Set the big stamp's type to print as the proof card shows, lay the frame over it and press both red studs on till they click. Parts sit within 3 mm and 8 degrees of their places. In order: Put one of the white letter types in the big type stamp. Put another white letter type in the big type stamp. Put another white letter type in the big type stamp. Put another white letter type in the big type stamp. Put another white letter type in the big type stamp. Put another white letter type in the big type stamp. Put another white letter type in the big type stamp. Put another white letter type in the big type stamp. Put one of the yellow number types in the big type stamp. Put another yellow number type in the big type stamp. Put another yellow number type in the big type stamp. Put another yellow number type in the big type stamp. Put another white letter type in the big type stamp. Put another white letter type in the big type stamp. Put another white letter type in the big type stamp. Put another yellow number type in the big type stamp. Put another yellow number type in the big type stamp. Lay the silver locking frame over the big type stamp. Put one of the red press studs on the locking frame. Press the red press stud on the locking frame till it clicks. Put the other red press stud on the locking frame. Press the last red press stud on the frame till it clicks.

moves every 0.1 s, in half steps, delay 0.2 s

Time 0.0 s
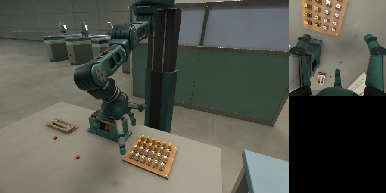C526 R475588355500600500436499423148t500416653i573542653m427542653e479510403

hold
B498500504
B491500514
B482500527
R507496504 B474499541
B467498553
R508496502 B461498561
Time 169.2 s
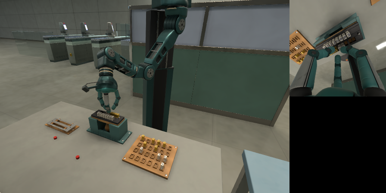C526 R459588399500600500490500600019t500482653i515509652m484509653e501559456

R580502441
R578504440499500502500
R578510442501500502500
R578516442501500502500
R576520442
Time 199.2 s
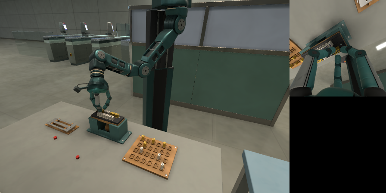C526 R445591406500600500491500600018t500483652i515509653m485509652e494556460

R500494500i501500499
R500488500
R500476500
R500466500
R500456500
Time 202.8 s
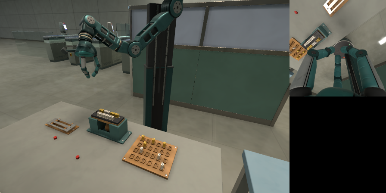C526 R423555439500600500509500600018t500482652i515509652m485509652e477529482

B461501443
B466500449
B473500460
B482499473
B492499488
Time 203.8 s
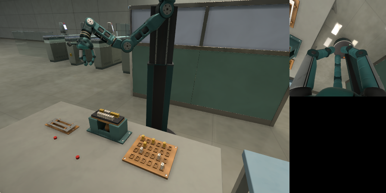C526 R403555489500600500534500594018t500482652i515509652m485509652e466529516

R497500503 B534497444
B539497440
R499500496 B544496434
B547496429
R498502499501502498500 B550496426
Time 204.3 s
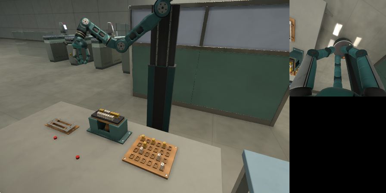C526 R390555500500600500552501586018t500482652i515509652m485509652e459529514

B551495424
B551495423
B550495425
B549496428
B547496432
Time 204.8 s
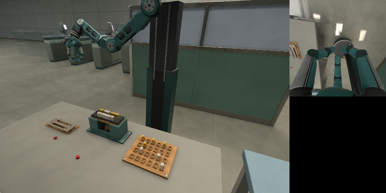C526 R375555517500600500575500566018t500482652i515509652m485509652e445529511

B543496436
B539497442
B534497451
R501498502 B528498459
R502498501 B522498469
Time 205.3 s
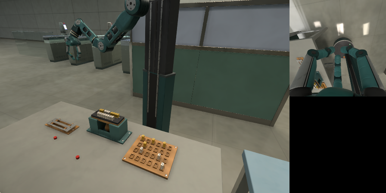C526 R366555535500600500590500543018t500482652i515509652m485509652e430529511

B515498479
B508499489
R502498499499498502500
hold
R502500501500500500500
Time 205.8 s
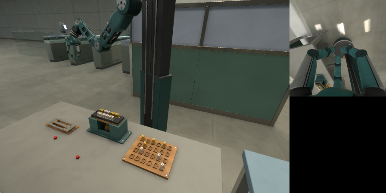C526 R363555540500600500593500537018t500482652i515509652m485509652e426529511

hold
R498500499
hold
hold
hold
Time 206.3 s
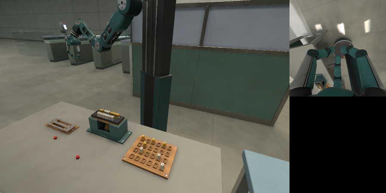C526 R364555540500600500593500537018t500482652i515509652m485509652e426529511

R504504486500494500500t500498500i502501500m497501500 B500500500
R506510471500488500500t500492500i507504500m493504500
R506516454500484500500t500487500i511507500m488507500
R510522441500478500500t500483500i515508500m485509500
R513528423500470500500t500483500i516509500m484509500
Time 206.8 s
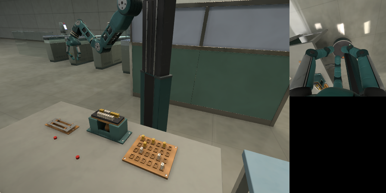C526 R365557535500600500590500544032t500475652i521512652m479512652e427532508

R516532411500466500500t500482500i516509500m484509500
R516532405500464500500t500483500i516509500m484509500
R516534405498464499500t500483500i516509500m484509500
R516534405498464499500t500489500
R515534407500464500500
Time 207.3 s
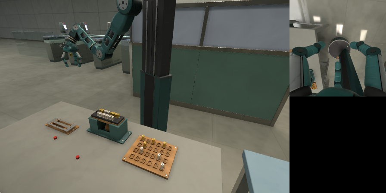C526 R369566511500600500572500570087t500447653i544526653m456526653e432541496

R516534405500462500500
R516534405498464499500
R517532407498464499500
R517532407498464499500
R516534405498464499500
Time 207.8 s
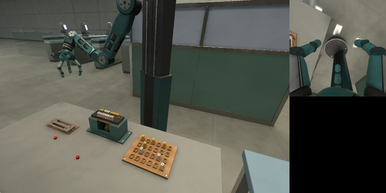C526 R373574487500600500547500589100t500442653i550529653m450529653e436547486

R515534407500464500500
R515534407500464500500
R515534407498464499500
R516532405498464499500
R516532405498464499500
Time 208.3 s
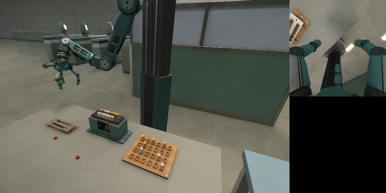C526 R377583462500600500513500599100t500442653i551529653m450529653e440551475

R515534407498464499500
R515534407500464500500
R517532407499464502500
R517532407498464501500
R515532407498464499500
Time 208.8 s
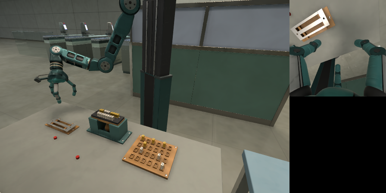C526 R382593435500600501479500598100t500442653i551529653m450529652e441551465

R513532408498464499500
R514528419498470499500
R512522433500476500500
R509516451499480502500
R505512466498486501500
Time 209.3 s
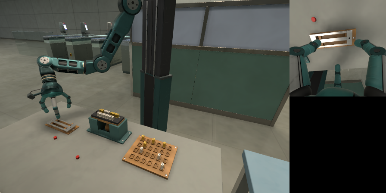C526 R386602410500600500447500585100t500442653i551529653m449529652e437546452

R502506484498494499500
hold
hold
R500508500
R498516499
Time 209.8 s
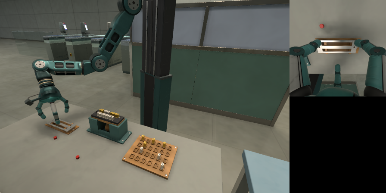C526 R387603405500600500442500581100t500442653i551529653m449529652e435545450

R498524499
R498530499
R498536499
R498536499
R498532499
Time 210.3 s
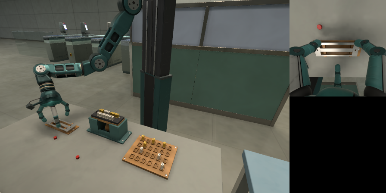C526 R386610405500600500442500581100t500442653i551529653m449529652e435544449

R500524500
R500514500
R500508500
hold
hold
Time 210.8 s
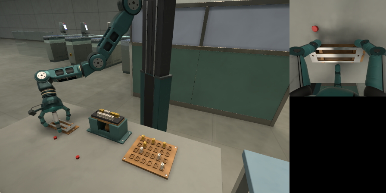C526 R386616405500600500442500581100t500442653i551529653m449529652e433543448

Rt500503500i498499500m502499500
Rt500505500i496498500m504498500
Rt500505500
Rt500504500i496498500m504498500
Rt500504500i496498500m504498500
Rt500504500i496498500m504498500
Rt500505500i496498500m504498500
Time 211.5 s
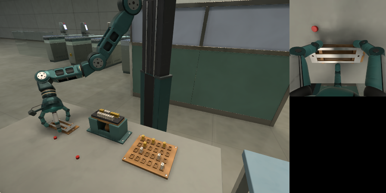C526 R386616405500600500442500581091t500447653i547527653m453527652e433543448

Rt500505500i496498500m504498500
Rt500505500i496498500m504498500
Rt500505500i496497500m504497500
Rt500505500i496497500m501500500
Rt500499500i496497500
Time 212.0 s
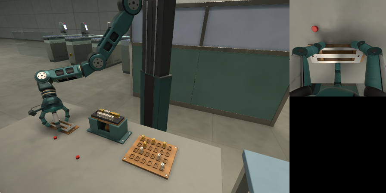C526 R386617405500600500442500581077t500454653i541524653m459524653e433543448

Ri495497500
hold
Ri495497500m501500500
Rt500502500i498499500m502499500
Rt500507499i493496498m508495499
Rt500511498i488493496m514492497
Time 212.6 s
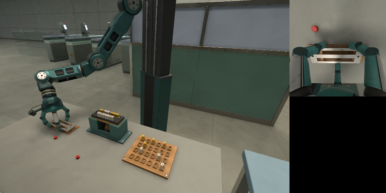C526 R386616405500600500442500581074t500454653i536521653m458525653e433543448

Rt500511498i486492496m516491497
Rt500509498
hold
hold
R500494500
R501486498
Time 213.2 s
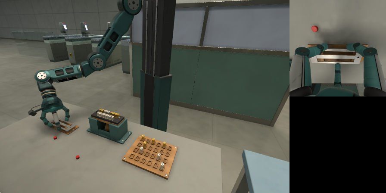C526 R386617405500600500442500581066t500461652i531518651m458525653e433543448

R506472500
R513456499
R519438497
R526426495
R539424494
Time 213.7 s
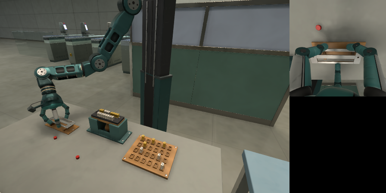C526 R388609405500600499442500581065t500462651i531518651m457525653e437546450

R552426493
R567438491
R577452490
R589468487501498498500
R595482484
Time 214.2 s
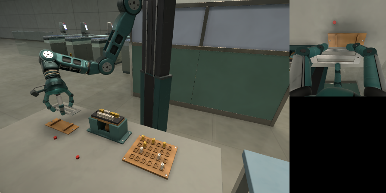C526 R402590403499600499442500581065t500462651i531518651m457525653e447551451

R602492484
R606498485
R608500484
R604500485
R590502487
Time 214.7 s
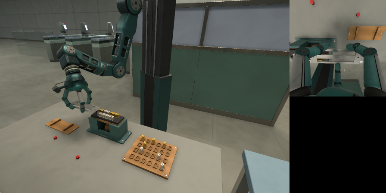C526 R426586399500600500441500581065t500462651i531518651m457525653e460556454

R573506489
R554512492
R539514494
R519514497
R506514500
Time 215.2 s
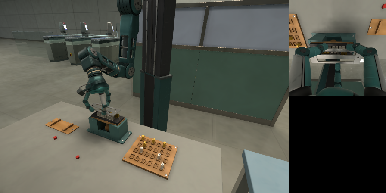C526 R449587396500600500441500581065t500462651i531518651m457525653e471558460

R500512500
R500508500
hold
hold
hold
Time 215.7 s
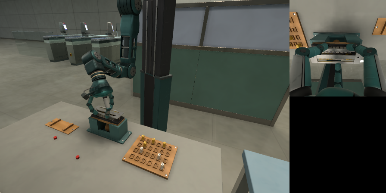C526 R452591395500600500441500581065t500462651i531518651m457525653e473559462

R499498502493498504500
R501496502485498508500
R503496505483500508500
R501498504483500508500
R499502502
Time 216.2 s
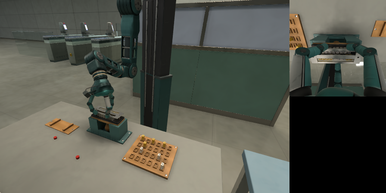C526 R452590395496600492441504580065t500462651i531518651m457525653e474559465

R500504500
R499504496
R497502495
R499502498
R500502500
